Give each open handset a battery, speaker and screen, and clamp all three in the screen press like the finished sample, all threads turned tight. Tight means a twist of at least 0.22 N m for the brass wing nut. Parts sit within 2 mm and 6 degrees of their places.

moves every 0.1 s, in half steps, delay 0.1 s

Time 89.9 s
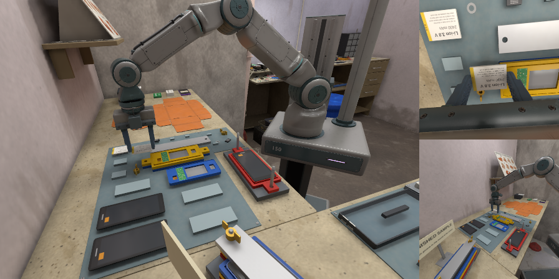C528 R444581390499600499595502532059e516487428

R600508508e556450516
R578514508e540466510
R556518506
R532518504
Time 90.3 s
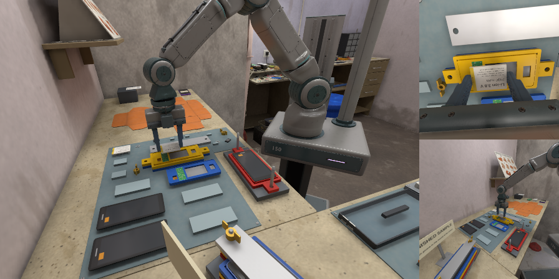C528 R465582391499600499595501532059e528476431

R514514502
R504508499
hold
hold
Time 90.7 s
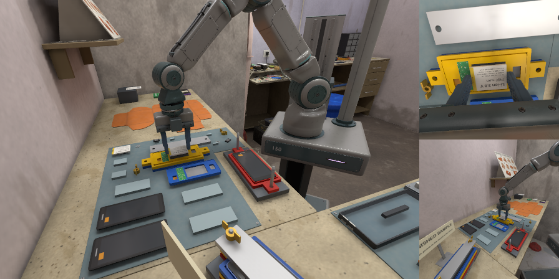C528 R469585392500600499595500532059e530475431

hold
R500508500
R500514500
R500516500
hold
